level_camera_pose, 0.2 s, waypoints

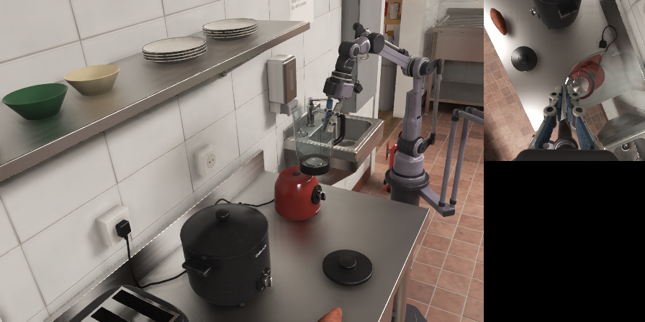R 222 557 1247, -28 95 -16, -53 -2 85, 6. Camera 1820, -4 47 88, 100 9 0
R555639562472595484447498585006

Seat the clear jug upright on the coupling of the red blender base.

R546638566468594489461497592001
